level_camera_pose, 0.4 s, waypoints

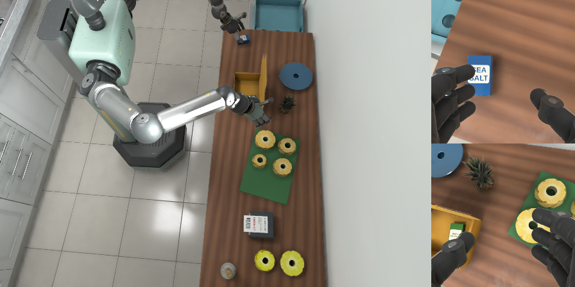R 191 1075 559, 50 82 27, 28 14 -95, 62, tips 0 -40 145, 23 39 146, 0 39 146, -23 39 146. L 124 1222 1118, 51 85 13, 15 7 -99, 59, tips 0 39 145, 23 -38 147, 0 -38 146, -23 -38 146. Base. Camera 1333, -1 93 36, 100 1 0
R548769390550582527528514405062t500500500i500500500m500500500r500500500 L531805530551585513515507401059t500500500i500500500m500500500r500500500 B500500500

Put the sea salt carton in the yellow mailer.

L531806540553583519519510402060i500499500
